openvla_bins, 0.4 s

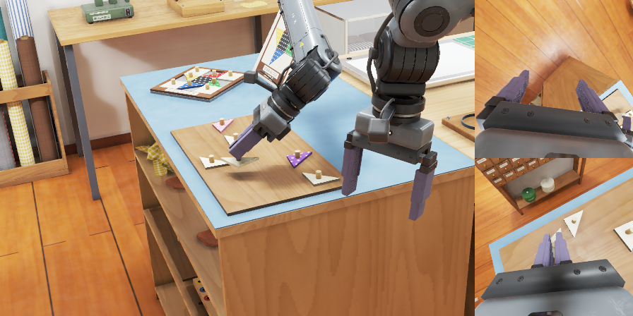R 0 -17 1396, -68 65 33, 2 -44 90, 10. L 206 55 947, -6 91 42, -79 -29 53, 94. Base. Camera 653, -7 -90 -43

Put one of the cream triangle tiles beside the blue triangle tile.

110 89 182 130 119 124 0 128 128 128 128 128 128 255 128 128 128
